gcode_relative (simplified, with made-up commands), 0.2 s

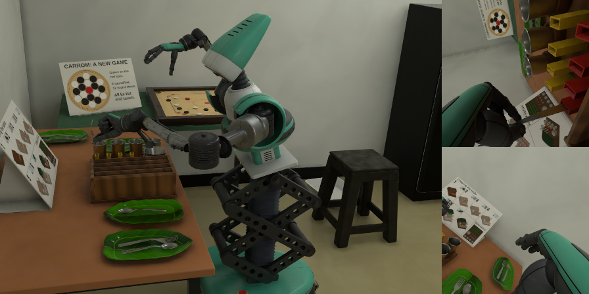R 366 -335 355, 46 8 -88, 87 15 47, 96, tips 15 -12 123, 21 106 124, 4 106 125, -13 107 122, -28 104 102. L 636 -3 165, 87 -6 -48, 5 100 -4, 0, tips 16 -37 125, 16 -56 125, 6 -44 69, -10 -41 60, -22 -40 55. Base. Camera 612 1767 816, -23 -90 -36, -97 23 4

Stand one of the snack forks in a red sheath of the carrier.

T2 G91 G1 X-0.6 Y-0.6 Z-18.5 A0.6 B-0.1 C-0.4 S0.0
